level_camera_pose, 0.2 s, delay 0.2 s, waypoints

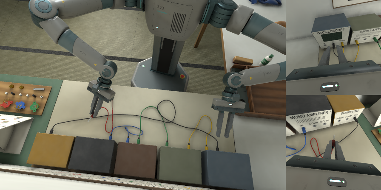R -248 857 280, -38 74 -55, -83 -2 55, 13. L 380 814 162, -9 57 -82, -99 0 11, 28. Camera 925, 1 91 41, 100 -1 0
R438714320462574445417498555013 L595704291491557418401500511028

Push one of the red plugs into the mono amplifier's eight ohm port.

R436717314481571432404500527000 L595703291491557419401500511028
